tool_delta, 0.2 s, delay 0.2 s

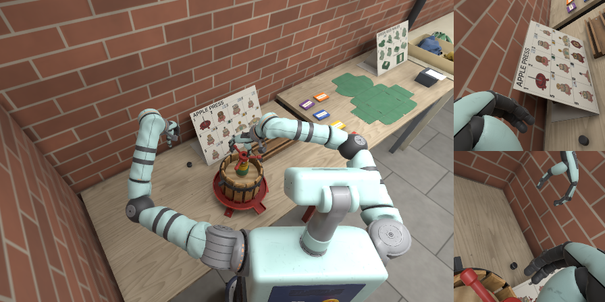R 77 780 654, -1 100 -2, -92 0 40, 54, tips 13 6 105, 18 72 105, 3 72 105. L -194 759 700, 0 100 0, -27 0 -96, 53, tips 13 -6 105, 18 -72 105, 3 -72 105. Base. Camera 1092, 2 76 65, 100 -3 0

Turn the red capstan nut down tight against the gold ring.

R517524497500498501501t500500500i500500500m500500500 L500500500500500500501t500500500i500500500m500500500 B500500500
